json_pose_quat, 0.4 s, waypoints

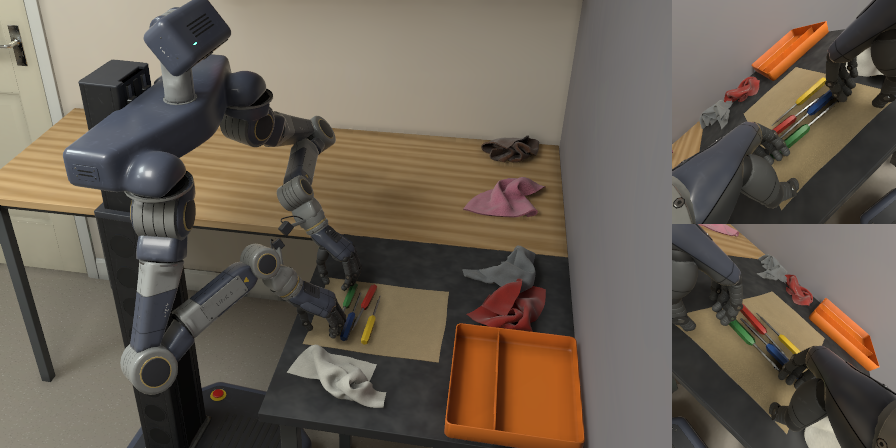R 335 -49 23, 0 9 -100, 95 30 3, 35, tips 15 22 124, 21 72 125, 4 72 125, -12 72 122, -28 74 109. L 322 114 24, 1 -9 -100, -99 15 -2, 34, tips 15 -22 124, 21 -71 125, 4 -72 125, -12 -72 122, -28 -74 109. Base. Camera 761 -1295 1129, -25 81 -54, 96 29 -1
{"right": {"position": [0.335, -0.049, 0.023], "rotation": [0.025, -0.591, -0.805, -0.036], "gripper": 0.035, "thumb": [0.015, 0.022, 0.124], "index": [0.021, 0.072, 0.125], "middle": [0.004, 0.072, 0.125], "ring": [-0.012, 0.072, 0.122], "little": [-0.028, 0.074, 0.109]}, "left": {"position": [0.322, 0.114, 0.024], "rotation": [0.025, 0.652, -0.757, 0.037], "gripper": 0.034, "thumb": [0.015, -0.022, 0.124], "index": [0.021, -0.071, 0.125], "middle": [0.004, -0.072, 0.125], "ring": [-0.012, -0.072, 0.122], "little": [-0.028, -0.074, 0.109]}, "base": [0.000, 0.000, 0.000]}

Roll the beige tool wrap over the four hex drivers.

{"right": {"position": [0.336, -0.049, 0.021], "middle": [0.004, 0.071, 0.125], "little": [-0.027, 0.075, 0.109]}, "left": {"position": [0.323, 0.113, 0.021], "thumb": [0.015, -0.023, 0.124], "ring": [-0.012, -0.071, 0.121]}}
